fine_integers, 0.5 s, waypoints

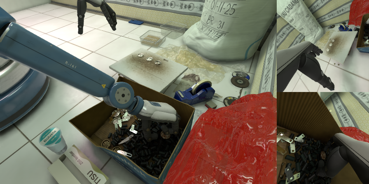R 814 -476 25, 12 -36 -92, 99 13 8, 29, tips 23 32 156, 23 102 157, 8 62 105, -14 57 94, -31 55 85. L 639 28 289, 0 0 -100, -100 0 0, 136, tips 21 15 175, 30 -148 177, 6 -149 178, -18 -150 173, -40 -147 146. Camera 653 -757 578, 16 70 -70, 97 -26 -3
81385,-47638,2542,18581,20804,-2797,2887,2304,3169,15560,2314,10197,15709,843,6175,10547,-1386,5715,9417,-3056,5542,8451,63927,2824,28876,22211,-22217,-47,13630,2133,1545,17529,2993,-14847,17697,564,-14901,17791,-1780,-14977,17267,-3981,-14705,14585

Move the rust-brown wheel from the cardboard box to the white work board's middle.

81477,-47663,2568,18583,20796,-2787,1824,2368,3957,15474,2389,9305,15623,832,6180,10504,-1349,5676,9371,-3002,5466,8463,63941,2792,28865,22204,-22219,-20,13630,2133,1545,17529,2993,-14847,17697,564,-14900,17791,-1780,-14977,17267,-3981,-14705,14585
